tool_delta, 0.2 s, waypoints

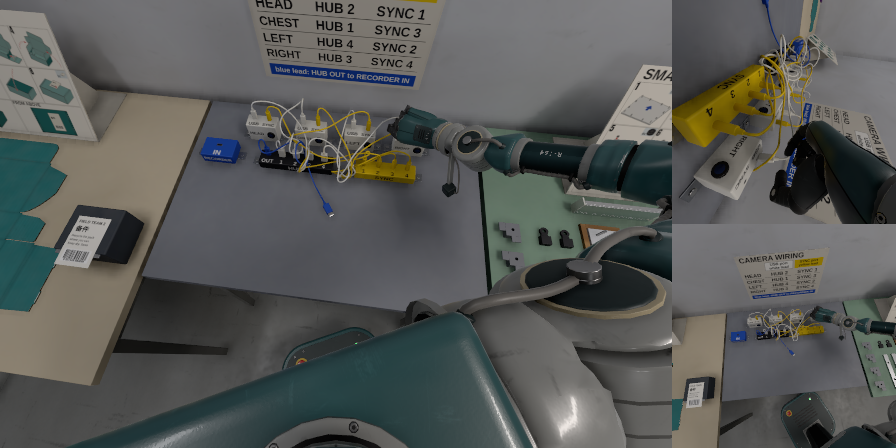R 182 567 528, 11 53 84, -99 0 13, 12, tips 18 28 106, 17 66 108, 6 44 74, -10 41 66, -21 39 60. Base. Head -18 65. Camera 674, 0 91 41, 100 0 0

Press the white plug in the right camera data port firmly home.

R502505505500500500501t500500500i500500500m500500500r500500500l500500500 B500500500
